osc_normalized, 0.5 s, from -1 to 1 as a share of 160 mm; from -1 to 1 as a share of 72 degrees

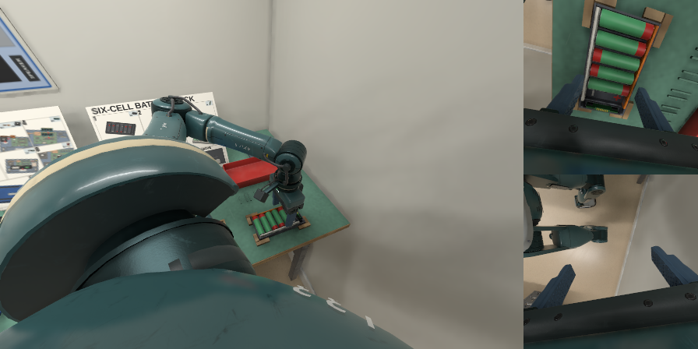R 242 -137 232, -2 18 -98, 99 17 1, 110. L 322 284 46, -1 2 -100, 23 97 2, 74. Base. Head 53 42. Camera 79 67 490, 44 59 -67, 80 -60 0

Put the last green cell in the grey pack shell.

[0.000, 0.000, 0.000, 0.000, 0.000, 0.000, -1.00, 0.148, 0.211, 0.132, -0.002, 0.070, 0.412, 0.11, 0.000, 0.000, 0.000, 0.000, 0.000]
